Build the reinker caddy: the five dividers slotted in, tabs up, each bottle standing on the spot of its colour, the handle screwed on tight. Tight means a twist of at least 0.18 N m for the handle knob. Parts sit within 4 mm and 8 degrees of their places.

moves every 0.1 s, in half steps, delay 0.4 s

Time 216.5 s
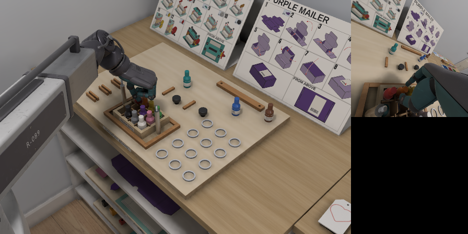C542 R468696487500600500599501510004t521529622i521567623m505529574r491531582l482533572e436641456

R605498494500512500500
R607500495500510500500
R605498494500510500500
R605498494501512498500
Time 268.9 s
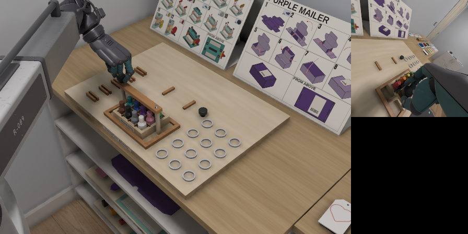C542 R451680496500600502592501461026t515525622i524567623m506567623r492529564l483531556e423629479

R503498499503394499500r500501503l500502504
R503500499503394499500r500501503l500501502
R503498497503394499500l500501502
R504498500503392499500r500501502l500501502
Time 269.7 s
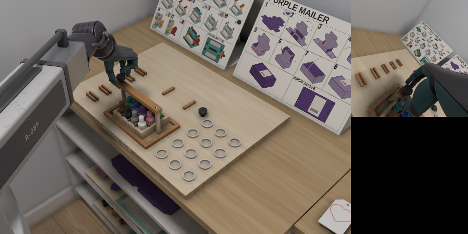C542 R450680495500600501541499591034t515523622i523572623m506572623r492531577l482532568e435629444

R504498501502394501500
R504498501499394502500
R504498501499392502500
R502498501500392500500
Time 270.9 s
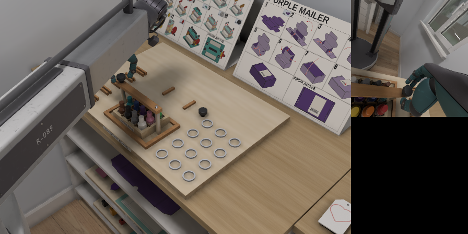C542 R451680496501600503404502471034t515523622i523572623m506572623r492531578l482532570e468628479

hold
hold
Rt500501500i500499500m500499500
Rt500505500i500496500m500495500
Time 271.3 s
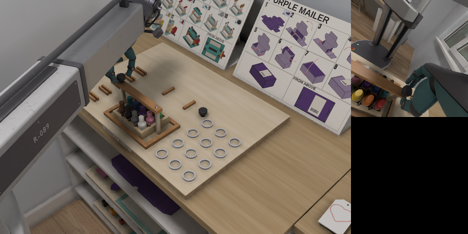C542 R451680496500600502415502447034t515523622i523572623m506572623r492531578l482532570e465629488

hold
Rt500504500i500496500m500495500
Rt500504500i500496500m500495500
Rt500504500i500496500
Rt500500499i500498500m500499500
Rt501514495i499494498m500493497r500499498l501500499
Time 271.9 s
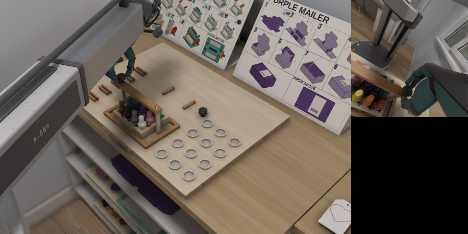C542 R451680496501600502415502447027t515526622i523569623m506568623r492531578l482532570e465629488

Rt503528488i498486496m499486493r500499496l502499496
Rt504532485i498484495m499483492
R503498499500502500500t503525490i499487497m500487495r500499496l502499496
R503498499500516500500m500487495r500499496l502499496
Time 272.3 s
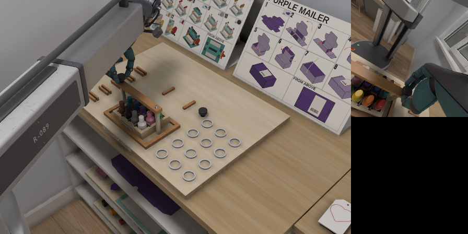C542 R451680496501600502415502447023t515528622i523566623m506566623r492531578l482532570e465629488

R503500499501534503500r500499496l501499496
R503500499501566503500r500499496l501499496
R501500498501592503500t504522491i498489497m500487495r500499496l501500497
R501500498501606503500t504524490i497487496m500486494r500499496l501500497
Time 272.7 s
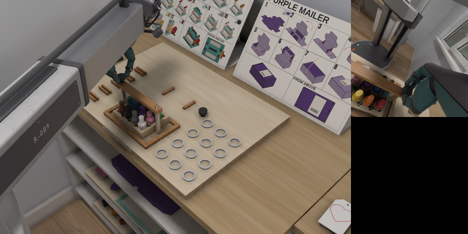C542 R451680496501600502414502449019t515530621i524565623m506565623r492530574l483531566e465629488

R503500499501610503500t504526489i497486496r500499496
R503500497501612503500t505528488m499485494r500499496l500501498
R503500499501610503500i498485496m499485493r500500496
R501500498502610501500l500501499
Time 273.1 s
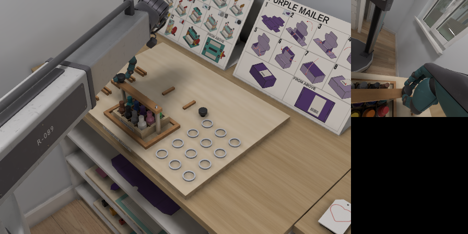C542 R451680496501600502400501498019t514530621i524564623m506565623r492529570l484530560e469629478

R501500498502610501500t504526488
R501500496502610501500t503526489m499486494r499501497
R503500497502610501500
R501500498502610501500t503524490i497486496
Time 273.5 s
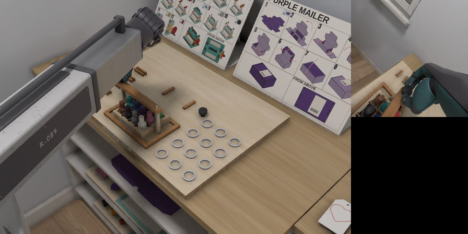C542 R451680496500600501428499570019t515531621i524565623m506564623r492528566l483531557e465629457

R501500498502608501500
R501500498503608499500t503523490i498486496m500487494
R503500499501608498500
R503500499500610500500t503524490i498485496m500486494
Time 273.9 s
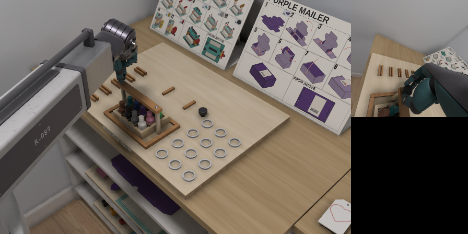C542 R451680496499600501500499600019t515531621i524565623m505564623r492529564l483531557e450629444

R503500499500610500500t503525489i498484495
R503498499500610500500t503526488m500485493
R504498500500610500500i497484495
R504500500499608502500t503527488i497483495
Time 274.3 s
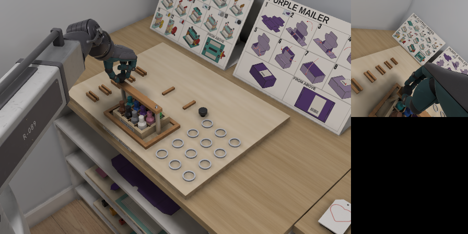C542 R450680496499600502571499571019t516531621i524565623m505564622r492529564l483531557e432629446

R503498499499610502500t503530486i497483495
R503498499499610504500t503531486m500485494
R503500499499606504500
R504500500497592503500t504530486i497484495
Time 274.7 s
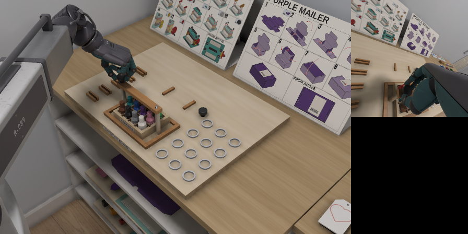C542 R450680496500600503600500498019t516530621i524565623m505563622r492529564l483531557e422629463

R504498500497572503500t504528487i497485495m500487494
R503498497499542502500t503526489i497487496m500488495
Rt503524490
Ri498488496m499489495
